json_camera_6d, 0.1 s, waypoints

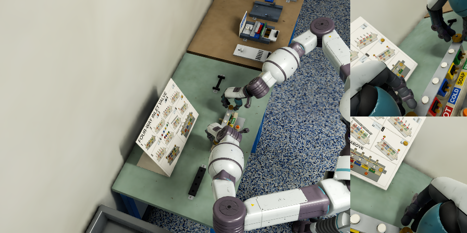R 305 -57 2056, 4 54 84, -83 -45 33, 27, tips 21 34 153, 34 82 154, 9 82 154. L 211 124 1935, 6 55 83, 54 68 -49, 29, tips 25 -32 153, 35 -82 155, 7 -81 153. Base. Camera 1772, -7 -57 -82
{"right": {"position": [0.305, -0.057, 2.056], "rotation": [-0.562, 0.706, -0.430, -0.826, -0.454, 0.335], "gripper": 0.027, "thumb": [0.021, 0.034, 0.153], "index": [0.034, 0.082, 0.154], "middle": [0.009, 0.082, 0.154]}, "left": {"position": [0.211, 0.124, 1.935], "rotation": [0.838, -0.480, 0.260, 0.543, 0.684, -0.488], "gripper": 0.029, "thumb": [0.025, -0.032, 0.153], "index": [0.035, -0.082, 0.155], "middle": [0.007, -0.081, 0.153]}, "base": [0.000, 0.000, 0.000]}

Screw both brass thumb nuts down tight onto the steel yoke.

{"right": {"position": [0.305, -0.058, 2.056], "rotation": [-0.266, 0.806, -0.529, -0.963, -0.202, 0.177], "gripper": 0.028, "thumb": [0.021, 0.034, 0.153], "index": [0.034, 0.083, 0.155], "middle": [0.009, 0.083, 0.154]}, "left": {"position": [0.211, 0.123, 1.936], "rotation": [0.564, -0.699, 0.441, 0.825, 0.450, -0.342], "gripper": 0.029, "thumb": [0.022, -0.034, 0.154], "index": [0.034, -0.082, 0.155], "middle": [0.009, -0.082, 0.154]}, "base": [0.000, 0.000, 0.000]}
